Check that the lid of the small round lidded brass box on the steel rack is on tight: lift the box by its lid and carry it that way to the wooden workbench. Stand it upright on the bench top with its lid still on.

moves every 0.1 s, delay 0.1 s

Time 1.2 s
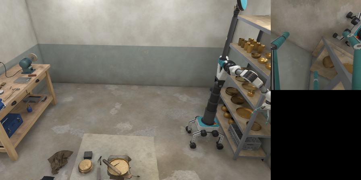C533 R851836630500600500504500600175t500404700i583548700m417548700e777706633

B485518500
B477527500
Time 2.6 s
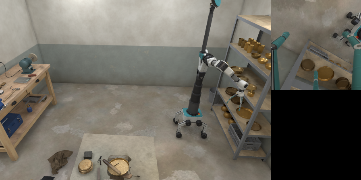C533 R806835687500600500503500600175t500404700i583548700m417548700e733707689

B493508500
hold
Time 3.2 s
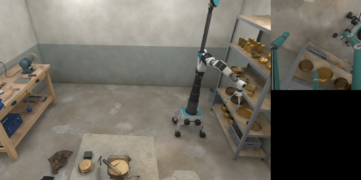C533 R803836690500600501503499600175t500404700i583548700m417548700e729707693

hold
hold
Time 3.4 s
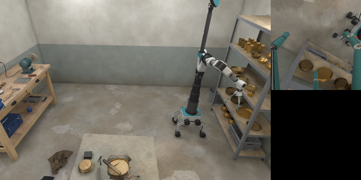C533 R803836690500600500503500600175t500404700i583548700m417548700e729707693

hold
hold
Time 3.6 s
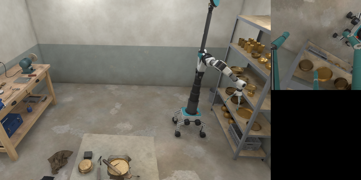C533 R803836691500600500503500600175t500404700i583548700m417548700e729706693

R504496506501501498500t500501500i499499500m501499500
R511493512501502496500t500507500i494497500m506497500
R520489520502503492500t500512500i490494500m510494500
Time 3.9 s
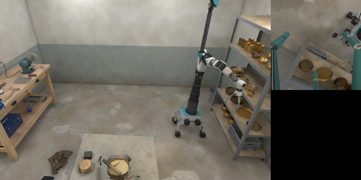C533 R803836691500600500504500600175t500404700i583548700m417548700e729706693

R526486526503504490500t500511500i490495500m510495500
R532483532504504487500t500511500i491495500m509495500
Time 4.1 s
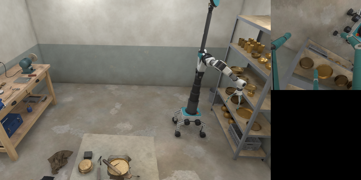C533 R806834694504600501505499600164t500412700i576544700m424544700e729706693

R537481535505505485500t500511500i491495500m509495500
R539481538505505484500t500511500i491494500m509494500
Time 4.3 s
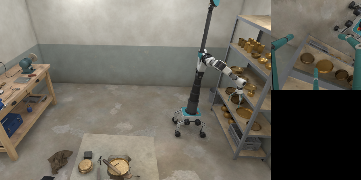C533 R810833697509600503507497600153t500417700i571541700m429541700e729706694

R540482538505506484500t500511500i491494500m509494500
R540482539505506484500t500511500i491494500m509495500
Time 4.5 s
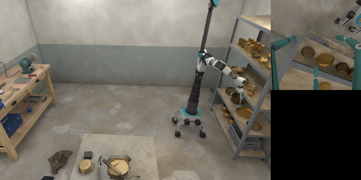C533 R819829705520598505510493599134t500427700i564537700m436537700e728707693

R540483539506506484500t500511500i490495500m510495500
R539484540506506484500t500511500i490495500m510495500
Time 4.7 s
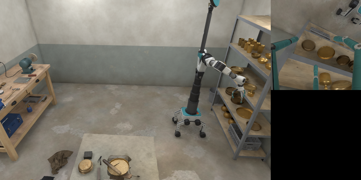C533 R827826711528596507513489599120t500435700i558533700m442533700e728709693

R540485539506506484500t500511500i490495500m510494500
R540487540505506484500t500511500i490494500m510494500
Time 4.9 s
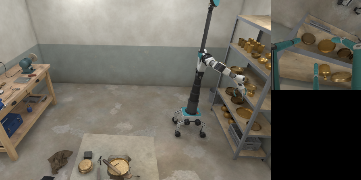C533 R834823717537592509515485598105t500442700i551530700m449530700e729712692

R541488539505505484500t500512500i490494500m510494500
R541489539505505484500t500512500i490494500m510494500
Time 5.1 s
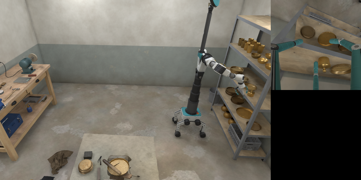C533 R842820724546588510517480597090t500450700i545526700m455526700e730716691

R541490539505505484500t500512500i490494500m510494500
R542492539505506484500t500512500i489494500m511494500
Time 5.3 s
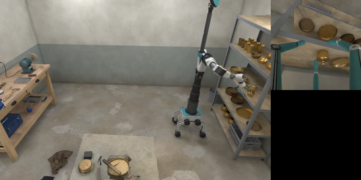C533 R849818730553584511518476595075t500458700i538522700m462522700e732723690

R542494538505506484500t500513500i489494500m511494500
R540496536505506484500t500511500i489494500m511494500
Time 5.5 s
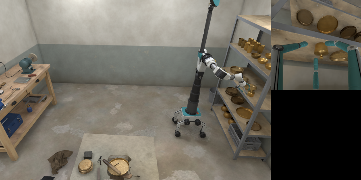C533 R855817735559580512518473594063t500464700i534519700m466519700e736730689

R537497532505505486500t500506500i495497500m505497500
R530498527504504488500i495497500m505497500
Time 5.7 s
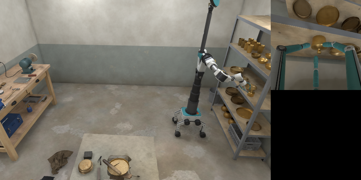C533 R865816743568572511519467593042t500475700i524514700m476514700e740739689

R523499520503503491500t500505498i494496498m506496498
R514499513t500501500i498499500m502499500
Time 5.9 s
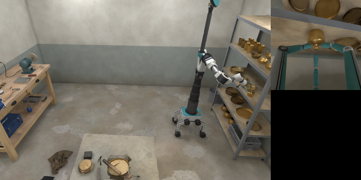C533 R870815746572568512519464591038t500477700i522513700m478513700e744746690

Rt500499500
hold
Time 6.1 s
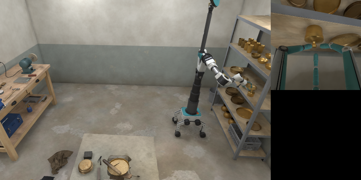C533 R874815750576564511519462590029t500479699i518511699m482511699e747750691

R499498501500500499500
hold
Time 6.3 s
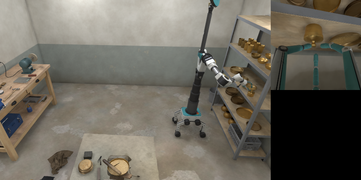C533 R875815750576564511519461590033t500477699i520512700m480512700e747751691

hold
hold
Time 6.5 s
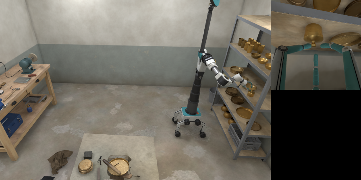C533 R875815750577563511519461590033t500477699i520512700m480512700e747751691

R504502500
R508505498
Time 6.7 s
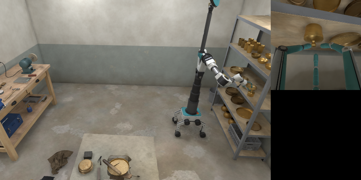C533 R875815750577563511519461590033t500477699i520512700m480512700e747751691

R513509498
R515511498
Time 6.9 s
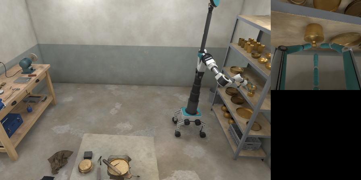C533 R876816750577563511519461590033t500477699i520512700m480512700e747752691

R515511500
R514511501
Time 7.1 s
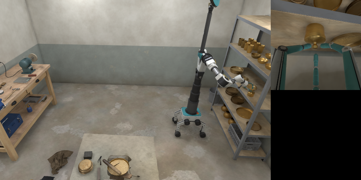C533 R879818749577563511519461590033t500477699i520512700m480512700e749754692

R512509502
R509507503
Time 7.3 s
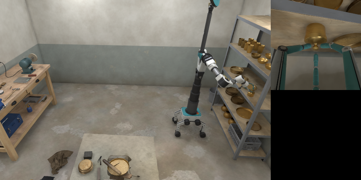C533 R882821749577563511519461590033t500477699i520512700m480512700e751757693

R506503502
hold
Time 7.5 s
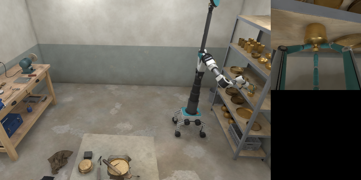C533 R883822749577563511519461590033t500477699i520512700m480512700e752759693

hold
Rt500502501i497498500m503498500
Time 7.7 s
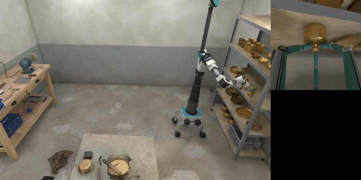C533 R884822749577563511519461590033t500477699i520512700m480512700e753760694

Rt500504501i495497500m505497500
Rt500505500
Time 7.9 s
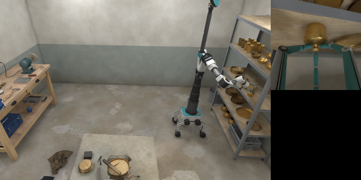C533 R884822749577563511519461590030t500479700i518511700m482511700e753760694

R499499501t500506500i495497500m505497500
Rt500506500i495497500m505497500
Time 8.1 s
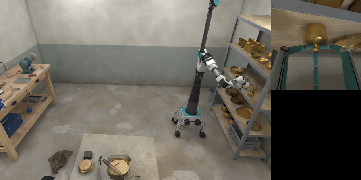C533 R884822750577563511519461590022t500482700i515509700m485509700e753760694

Rt500501500i495497500m501499500
Rt500503499i497498499m504497499
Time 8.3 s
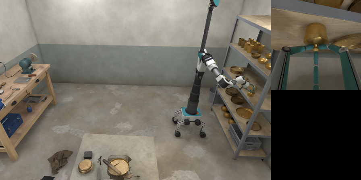C533 R884822749577563511519461590019t500483700i513508700m486509700e753760694

Rt500508497i492495496m510494496
Rt500511496i489493495m513492495
hold
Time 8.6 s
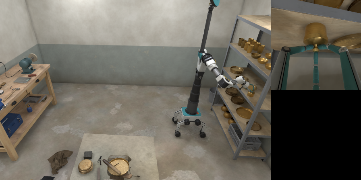C533 R884822749577563511519461590018t500484700i512507700m487508700e753760694

hold
R499496502
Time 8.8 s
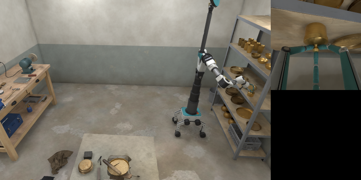C533 R884822749577563511519461590016t500485699i512508699m488508700e753760694

R499492502
R498488501
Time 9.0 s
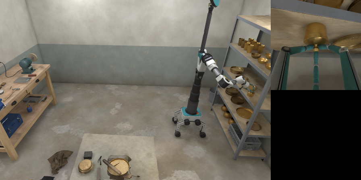C533 R884822749577563511519461590016t500486699i512507699m488507700e753760694

R498485501i488492495m509495496
R496483501
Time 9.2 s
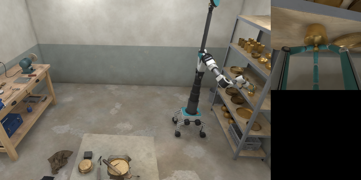C533 R884821749577563511519461590014t500486699i512508700m490506699e753759694

R494484501i488491495m506498498
R495488501
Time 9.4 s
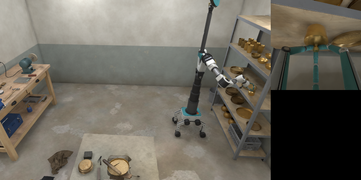C533 R883818749577563511519461590013t500486699i512508699m491505698e752758693

R496492501t500510497i487489494m507497497
R498496501t500511496i486488493m509495496
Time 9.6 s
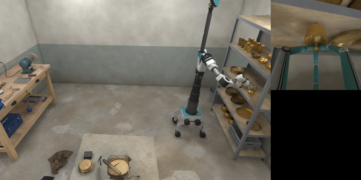C533 R883816749577563511519461590013t500486699i512508699m491506699e752756693

Rt500512496i484487493m511495496
Rm510495496
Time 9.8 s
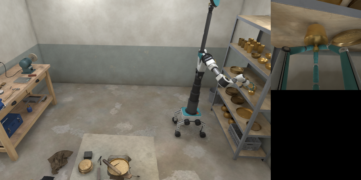C533 R882816749577563511519461590013t500486699i512507699m491505698e751756693

Ri486487493
hold
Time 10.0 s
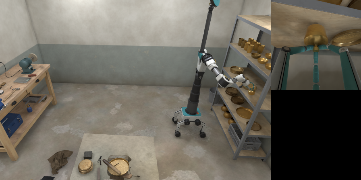C533 R882816749577563511519461590013t500486699i512507699m492505698e751756693

hold
R498497502
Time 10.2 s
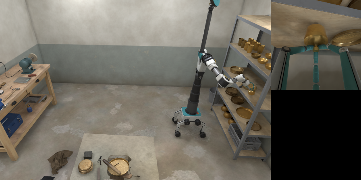C533 R882816749577563511519461590013t500486699i512507699m492505698e751756693

R498497503
hold
Ri486486493m509496497
